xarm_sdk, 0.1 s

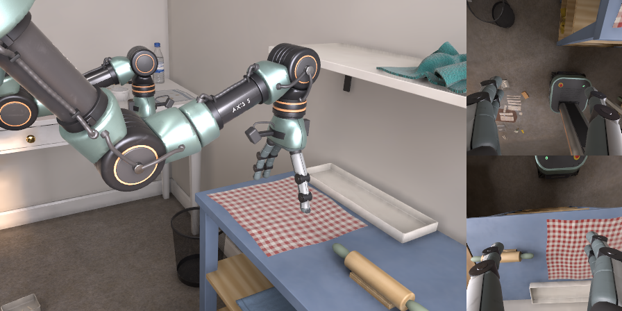R 550 -157 167, 0 0 -100, 0 100 0, 126, tips 0 -75 146, 12 74 147, -12 74 147. L 421 301 103, 0 0 -100, 0 -100 0, 126, tips 0 75 145, 12 -74 147, -12 -74 147. Base. Camera 121 -727 529, 45 80 -39, 88 -47 3
right.set_servo_cartesian([550.3, -157.0, 166.5, -180.0, -0.1, 180.0])
right.set_gripper_position(850)
right.move_thumb(0.0, -74.9, 145.6)
right.move_index(11.5, 73.6, 146.7)
right.move_middle(-11.5, 73.6, 146.7)
left.set_servo_cartesian([420.5, 301.5, 102.6, 179.9, 0.1, 0.0])
left.set_gripper_position(850)
left.move_thumb(0.0, 75.1, 145.4)
left.move_index(11.5, -74.1, 146.5)
left.move_middle(-11.5, -74.1, 146.5)
base.move(0.0, 0.0, 0.0)

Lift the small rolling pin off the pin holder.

right.set_servo_cartesian([550.3, -156.6, 146.6, -179.9, -0.2, 180.0])
left.set_servo_cartesian([420.5, 301.8, 81.5, 179.9, 0.2, 0.0])
base.move(0.0, 0.1, 0.0)
